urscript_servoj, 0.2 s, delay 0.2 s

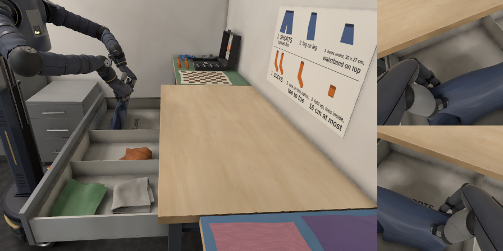R joints 59 48 -84 107 51 -54 78, 496 -117 175, -23 38 -89, 96 -4 -27, 3, tips 15 32 124, 16 56 126, 7 45 63, -10 43 56, -22 42 51. L joints 62 35 -88 104 47 -58 86, 498 32 175, -24 -38 -89, -96 0 26, 2, tips 14 -35 124, 16 -58 125, 7 -45 63, -10 -43 56, -22 -42 51. Torso joints 761. Base. Camera 715 -1291 624, 9 89 -45, 100 -8 4
servoj([1.0311, 0.8370, -1.4638, 1.8738, 0.8866, -0.9462, 1.3671]) # right
rq_move(246) # right
set_thumb([0.015, 0.032, 0.124]) # right
set_index([0.016, 0.056, 0.126]) # right
set_middle([0.007, 0.045, 0.063]) # right
set_ring([-0.010, 0.043, 0.056]) # right
set_little([-0.022, 0.042, 0.051]) # right
servoj([1.0898, 0.6154, -1.5349, 1.8077, 0.8191, -1.0100, 1.5046]) # left
rq_move(250) # left
set_thumb([0.014, -0.035, 0.124]) # left
set_index([0.016, -0.058, 0.125]) # left
set_middle([0.007, -0.045, 0.063]) # left
set_ring([-0.010, -0.043, 0.056]) # left
set_little([-0.022, -0.042, 0.051]) # left
set_torso([0.761])
set_base([0.000, 0.000, 0.0000])

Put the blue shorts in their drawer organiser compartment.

servoj([1.0290, 0.7731, -1.4673, 1.7299, 0.9533, -0.9092, 1.2788]) # right
rq_move(255) # right
set_thumb([0.017, 0.051, 0.118]) # right
set_index([0.019, 0.037, 0.117]) # right
set_little([-0.021, 0.041, 0.051]) # right
servoj([1.0845, 0.5635, -1.5339, 1.6608, 0.8943, -0.9664, 1.4164]) # left
rq_move(255) # left
set_thumb([0.017, -0.054, 0.118]) # left
set_index([0.019, -0.040, 0.118]) # left
set_middle([0.006, -0.045, 0.063]) # left
set_little([-0.021, -0.042, 0.051]) # left
